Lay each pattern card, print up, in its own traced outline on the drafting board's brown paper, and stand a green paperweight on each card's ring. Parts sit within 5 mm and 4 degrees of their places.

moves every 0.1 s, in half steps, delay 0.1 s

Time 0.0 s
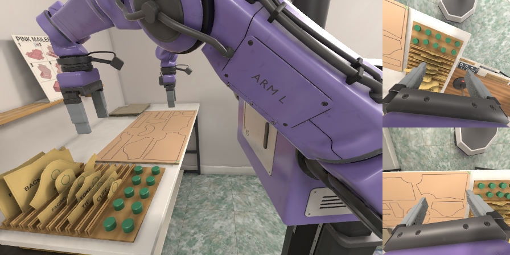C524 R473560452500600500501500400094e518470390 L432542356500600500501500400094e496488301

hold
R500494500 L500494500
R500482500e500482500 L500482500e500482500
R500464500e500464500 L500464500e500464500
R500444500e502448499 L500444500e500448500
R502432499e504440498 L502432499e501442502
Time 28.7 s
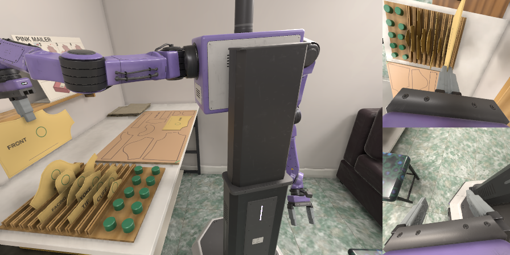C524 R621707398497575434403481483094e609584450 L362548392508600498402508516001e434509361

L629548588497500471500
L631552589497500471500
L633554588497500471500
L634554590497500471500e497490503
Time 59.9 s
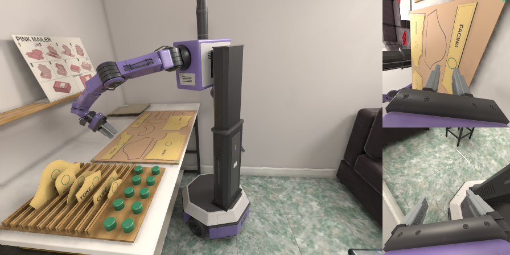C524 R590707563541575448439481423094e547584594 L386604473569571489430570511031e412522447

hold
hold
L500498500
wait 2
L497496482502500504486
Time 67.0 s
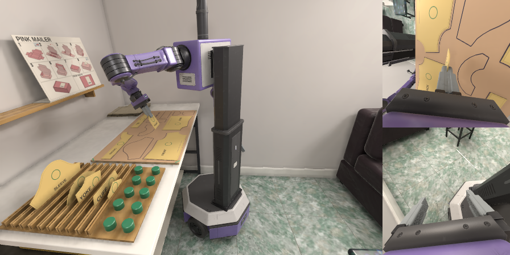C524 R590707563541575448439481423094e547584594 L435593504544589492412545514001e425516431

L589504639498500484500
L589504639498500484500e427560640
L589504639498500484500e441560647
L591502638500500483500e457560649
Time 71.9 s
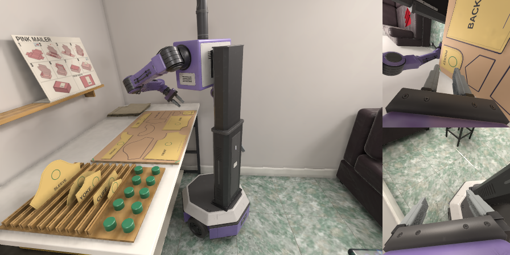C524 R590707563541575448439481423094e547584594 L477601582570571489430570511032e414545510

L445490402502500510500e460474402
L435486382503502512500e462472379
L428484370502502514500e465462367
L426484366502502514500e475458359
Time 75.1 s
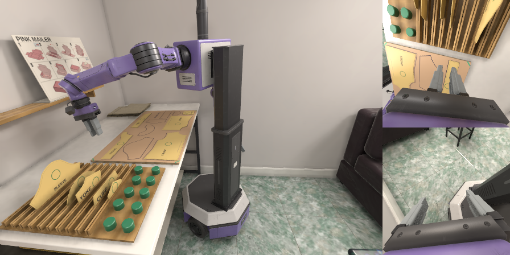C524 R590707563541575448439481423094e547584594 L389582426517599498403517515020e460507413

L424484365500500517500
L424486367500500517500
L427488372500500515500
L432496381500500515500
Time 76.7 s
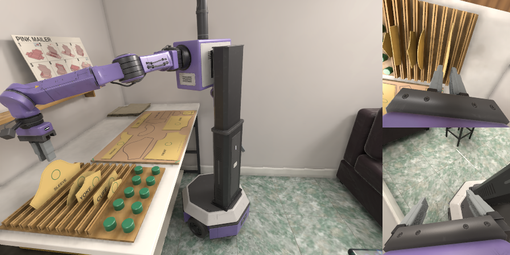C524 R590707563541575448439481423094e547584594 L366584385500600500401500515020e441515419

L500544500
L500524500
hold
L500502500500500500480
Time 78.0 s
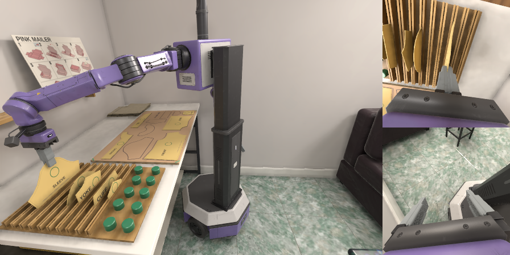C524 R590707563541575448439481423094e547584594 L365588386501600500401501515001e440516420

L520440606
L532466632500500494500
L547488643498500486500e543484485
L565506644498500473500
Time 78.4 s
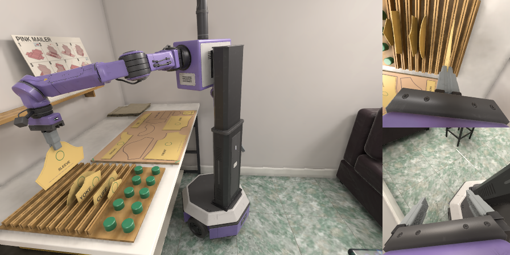C524 R590707563541575448439481423094e547584594 L368578399500600499401500515001e449512416

L581516640496500465500
L594524635495500457500
L603526631493500451500
L608528627493500447500
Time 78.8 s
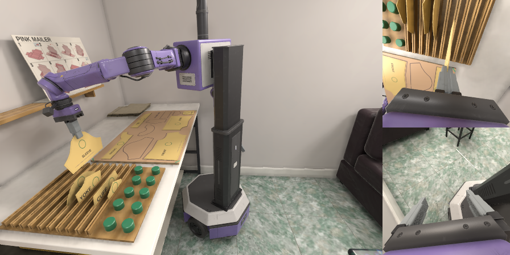C524 R590707563541575448439481423094e547584594 L378579420515599497402515515001e452509415

L608526622493500445500
L609528620492500443500
L607528614492500443500
L603532609493500447500
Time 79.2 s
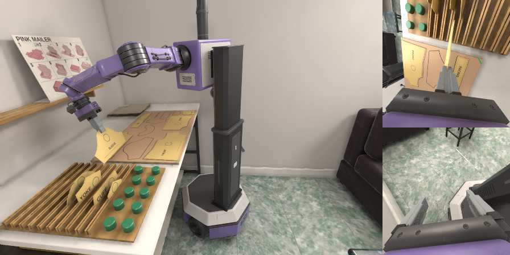C524 R590707563541575448439481423094e547584594 L394583438540591493410541514001e447506417

L593538601495500450500
L580548586496500458500
L565556569497500467500
L542556545497500477500
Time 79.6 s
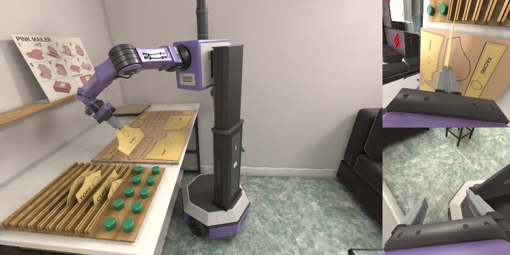C524 R590707563541575448439481423094e547584594 L408589454562578490423563512001e438508421

L523550525
L512534513
hold
L503508501
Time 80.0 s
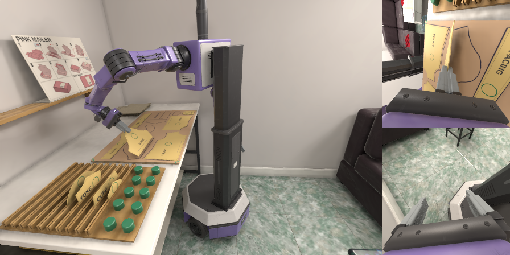C524 R590707563541575448439481423094e547584594 L413597460570571489430571512001e432512425

hold
hold
hold
L500504500
L500508500500500500533
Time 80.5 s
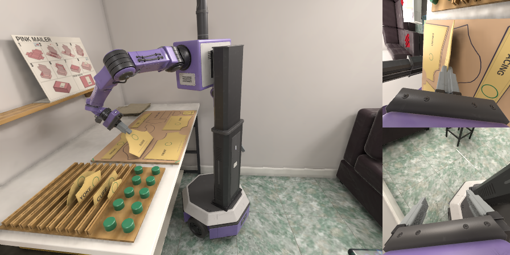C524 R590707563541575448439481423094e547584594 L414598460570571489430571512001e432512425

hold
hold
hold
L498504501
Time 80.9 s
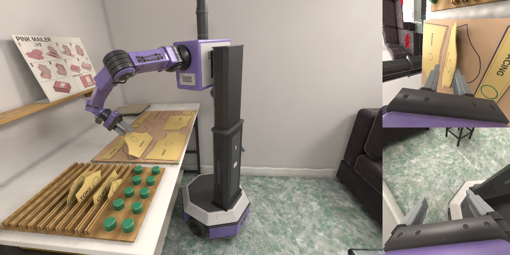C524 R590707563541575448439481423094e547584594 L414599460570571489430571512034e431512425

L486516503
L474532504
L465544505
L464550506
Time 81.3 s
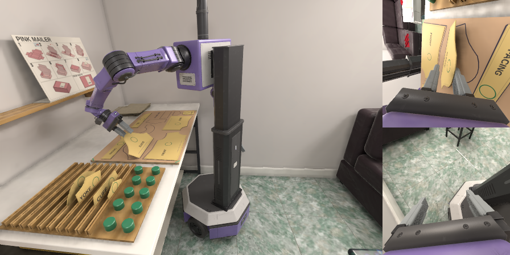C524 R590707563541575448439481423094e547584594 L412600460570571489430571512034e430513426

L467548505
L472546505
L479542502
L482536503
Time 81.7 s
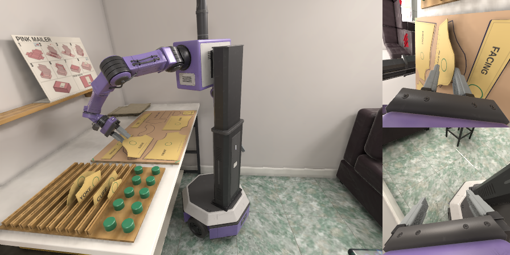C524 R590707563541575448439481423094e547584594 L407608461570570489430571512034e424517431

L480524504
L476510503
L474490504
L476470503
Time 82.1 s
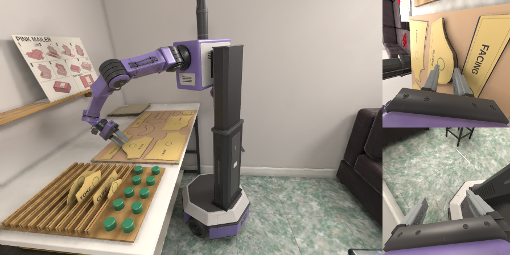C524 R590707563541575448439481423094e547584594 L404612461570571489430571512034e421520434

L482450503
L488440503
L493444503
L496456502
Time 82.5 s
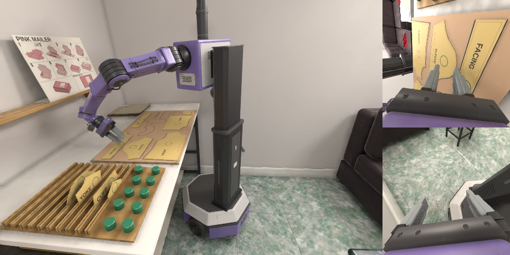C524 R590707563541575448439481423094e547584594 L401607462570571489430570512034e422519434

L498474501
hold
hold
hold
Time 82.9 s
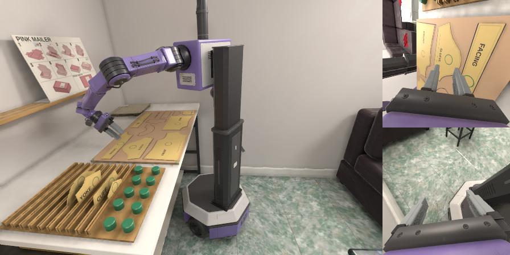C524 R590707563541575448439481423094e547584594 L400601462569571489430570512034e423517432

hold
L504502498500504504540
L506504498502512510540
L510508494503522518540
L514510492506530526500
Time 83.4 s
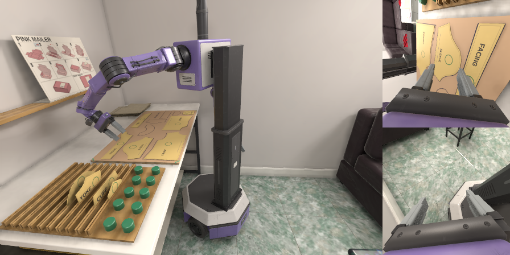C524 R590707563541575448439481423094e547584594 L400601462568572488429569513071e424517432

L518512491509536529500
L519512492511540532500
L519512492513542532500
L519512494515542533500
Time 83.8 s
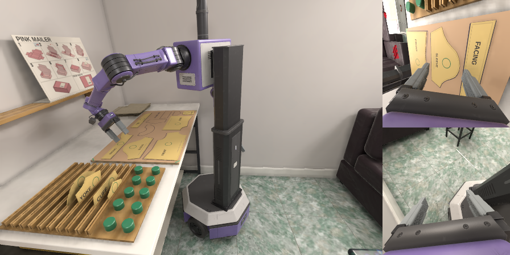C524 R590707563541575448439481423094e547584594 L403603460555581480424558528080e429514427

L517512495517542532500e553470466
L518512497519542531500e554470467
L520512496520542528500
L518512497522542528500
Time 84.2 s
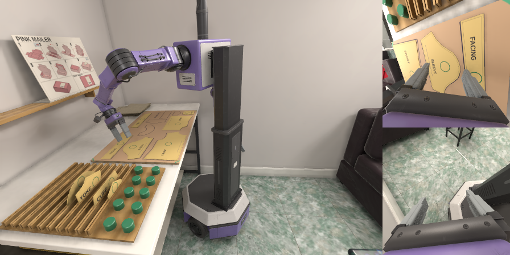C524 R590707563541575448439481423094e547584594 L406605459536591477424542549080e436510422

L519514499524542527500
L519516499526542526500
L522516500528542525500
L522518502529542523500
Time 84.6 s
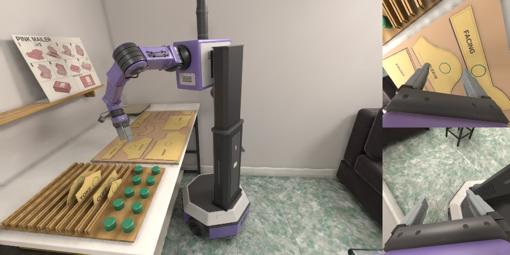C524 R590707563541575448439481423094e547584594 L408607459518597482432525569080e446507417

L520520502528538521500
L519524503525534518500
L514528503518526512500
L509530501512518508500
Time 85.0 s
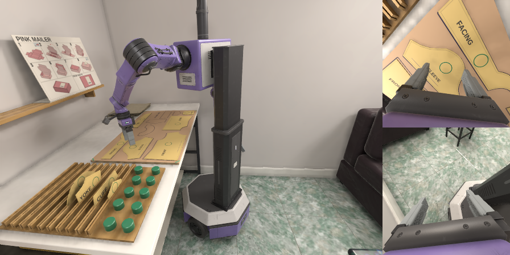C524 R590707563541575448439481423094e547584594 L411610459504600494446507584080e456505414

L506522500508510503500
L504514498
hold
hold
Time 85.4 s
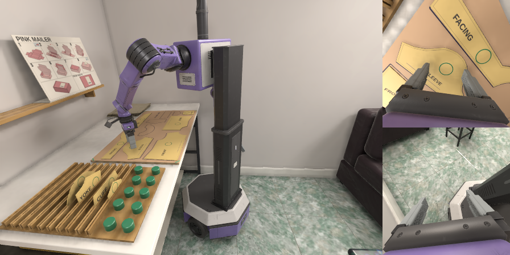C524 R590707563541575448439481423094e547584594 L413614459500600500453500588080e458505413

L500500500
hold
L500502500
L501510502
L503520501500502500500
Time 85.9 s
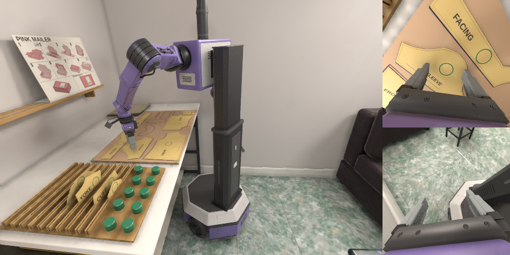C524 R590707563541575448439481423094e547584594 L413614459500600500453500588080e458505413

L503524501
L500524500
hold
L500510500
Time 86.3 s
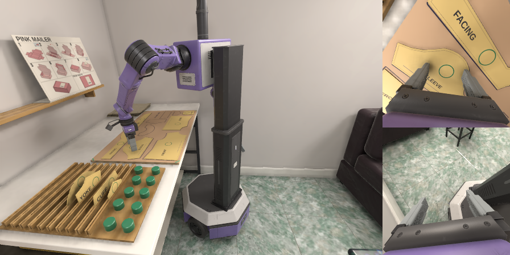C524 R590707563541575448439481423094e547584594 L413618459500600500454500589080e456506414

L505508502
L509508505500498500500
hold
hold
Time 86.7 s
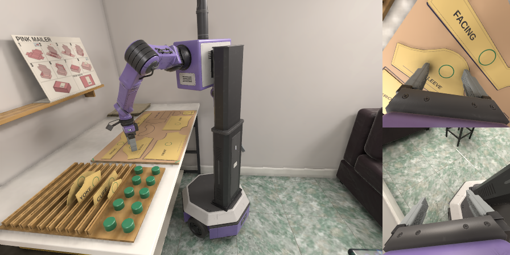C524 R590707563541575448439481423094e547584594 L413618459499600500454500589080e456506414

hold
hold
L503508503
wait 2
L503506501
L500502500
L500492500
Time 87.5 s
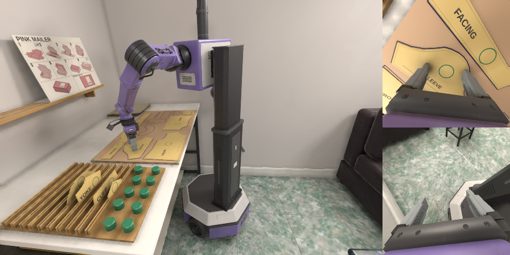C524 R590707563541575448439481423094e547584594 L414618460499600500453500588080e456506414

L500478500
L500452500
L500430500
L500422500
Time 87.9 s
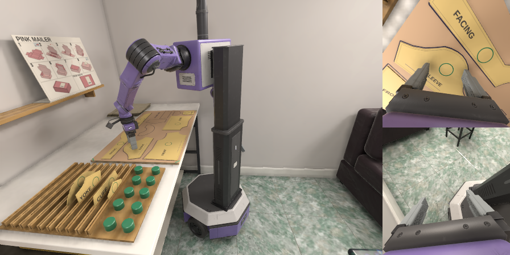C524 R590707563541575448439481423094e547584594 L413614460500600500453500588080e458506414

L500430500
L500450500
L500470500
hold
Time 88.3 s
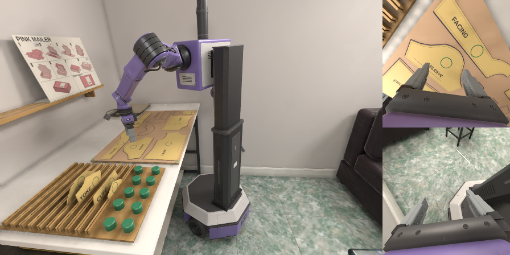C524 R590707563541575448439481423094e547584594 L414604460500600500453500588080e464502413

L500494500
hold
hold
hold
hold
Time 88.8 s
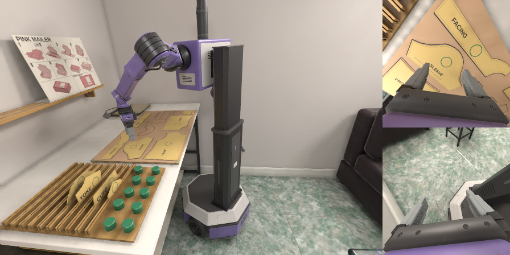C524 R590707563541575448439481423094e547584594 L414602460500600500453500588080e465501413

B493500500
B482500500
B468500501
B456500501
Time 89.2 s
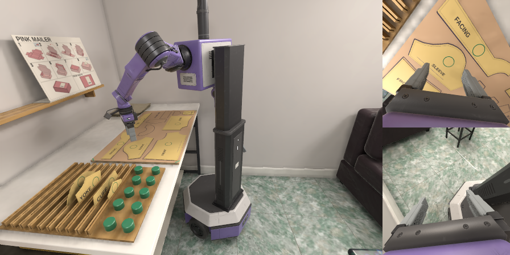C524 R593707560542575448439481423094e549584592 L416603458500600500453500588080e468501411

B445500501
B437500501
B433500501
B431500502
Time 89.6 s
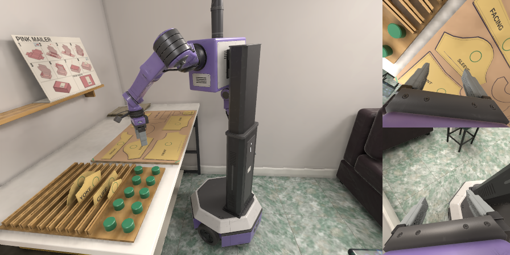C524 R610707546541575448439481423094e565584579 L434603443500600500453500588080e484501398

B432500502
B436500502
B444500501
B454500501
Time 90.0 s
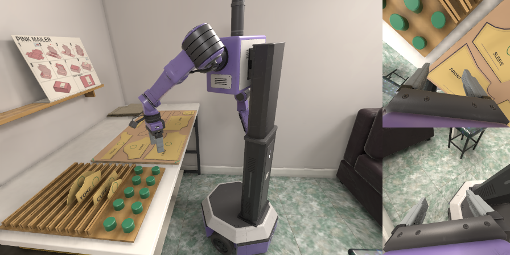C524 R631707529541575449439481423094e585584562 L456602425500600500453500588080e505501380

B465500500
B478500500
hold
hold
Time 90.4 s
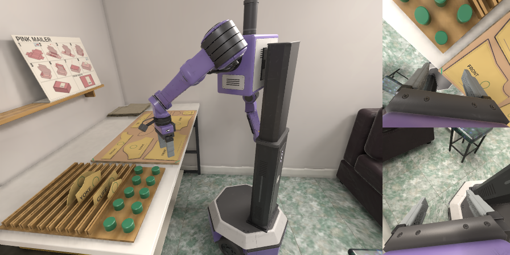C524 R641707521541575449439481423094e597584553 L466602417500600500452500588080e517501371

hold
hold
hold
hold
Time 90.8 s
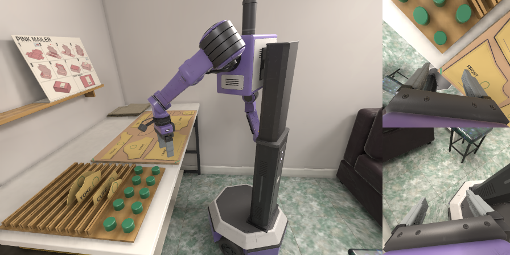C524 R640707522542575448439481423094e597584553 L465603417500600500453500588080e517501371

L500500500
hold
hold
hold
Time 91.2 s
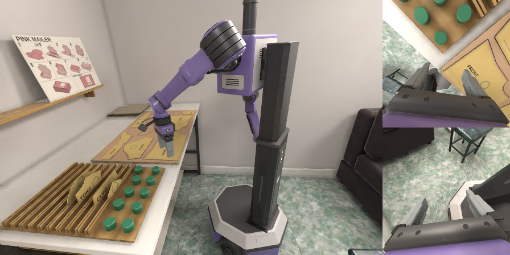C524 R640707522542575448439481423094e597584553 L465603417500600500453500588080e517501371

hold
L488498487500492500460
L472494475500484500460
L451490453500470500461
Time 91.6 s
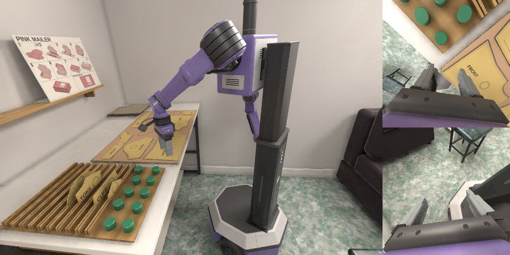C524 R641707522542575448439481423094e597584553 L464602417500600500451500587044e517501371

L434488438500460500500
L422486426500452500500
L413484419500448500500
L410482416500446500500
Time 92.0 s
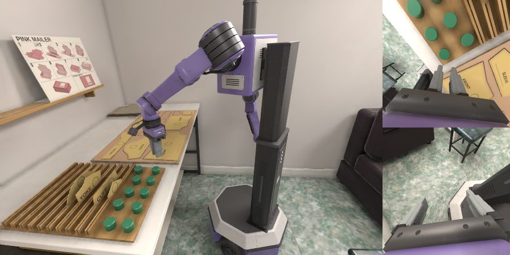C524 R640707522542575448439481423094e597584553 L455601408500600500435500576020e516502371

L409482414501446502500
L409482414501446502500
L409482414499446503500
L409484414498444501500
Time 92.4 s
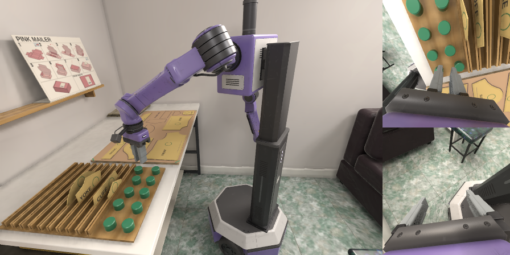C524 R640707522542575448439481423094e597584553 L441598395500600501416500554020e512503371

L410488416498446501500
L416496420500448500500
L425504427500454500500
L443514445499466503500
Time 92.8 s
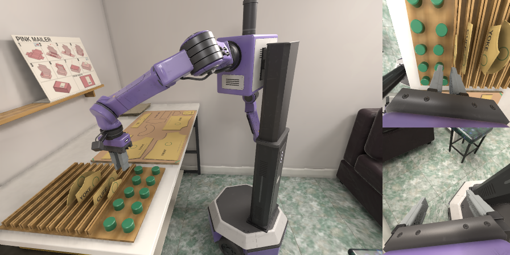C524 R640707522542575448439481423094e597584553 L427597382500600501404500529020e504505373

L463522463499478503500
L480520482
hold
L497504497498498501500
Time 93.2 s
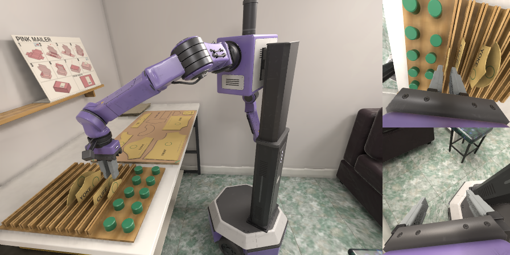C524 R640707522542575449439481423094e597584553 L421599376499600501401499516020e498508375

hold
hold
hold
L501526502
L501548502
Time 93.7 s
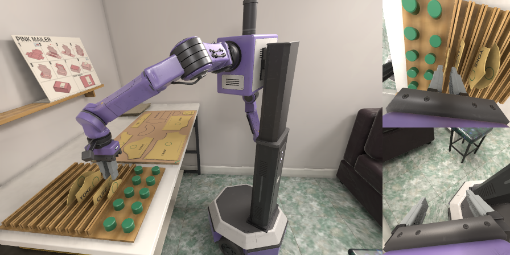C524 R640707522542575449439481423094e597584553 L421600376499600500401499516020e497508375

L501564502
L500562500
L500544500
L500524500500500500480
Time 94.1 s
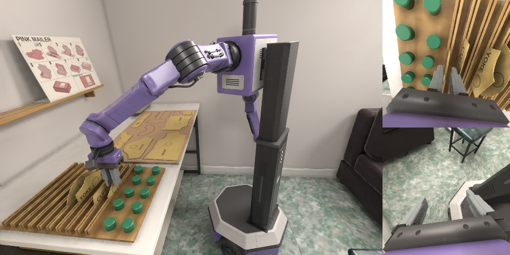C524 R640707522542575449439481423094e597584553 L421608376499600500401499516020e494510376

L500508500
hold
hold
L500498500
L500484500
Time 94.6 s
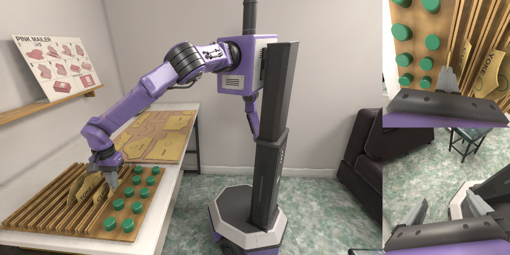C524 R640707522542575448439481423094e597584553 L421610376499600500401499516001e493511377

L501464502
L505440513500506500500
L511428532501514497500
L520434565499530492500
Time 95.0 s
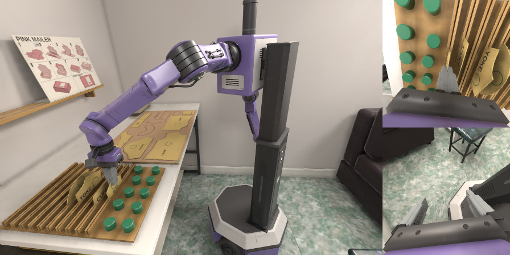C524 R640707522542575449439481423094e597584553 L421605377500600500401500517001e494510376

L527450599497544488500
L533472629494556485500
L536488643494562485500
L538498651491566484500
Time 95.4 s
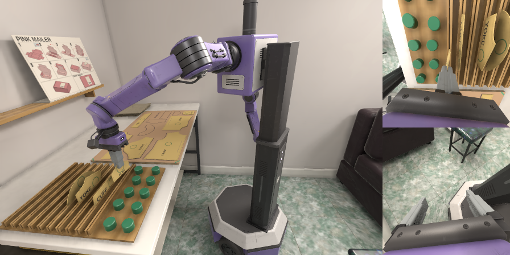C524 R640707522542575449439481423094e597584553 L425597391505600498408505538001e497507375

L540502652491568484500
L540504652490568487500
L538504653490568487500
L538504653488568487500
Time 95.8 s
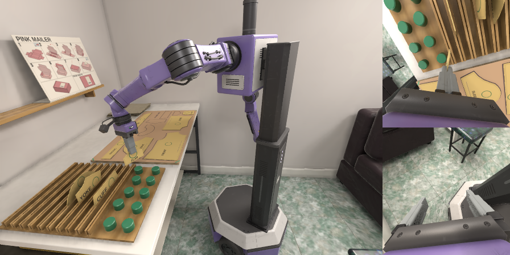C524 R640707522542575449439481423094e597584553 L431598414510599490427514567001e491509378

L538502651487568488500
L536502652485568491500
L535502650486568493500
L534502652485568495500
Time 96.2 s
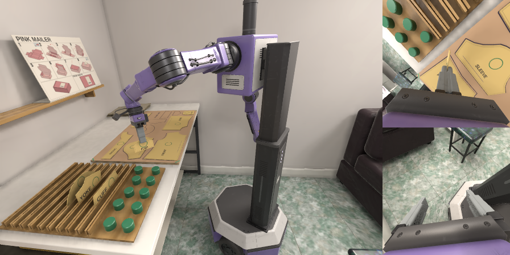C524 R640707522542575449439481423094e597584553 L437598437511597479456523587001e480513385

L536502652485568495500
L534502652483568496500
L532502653484568498500e424548626
L532502653483568500500e432546636
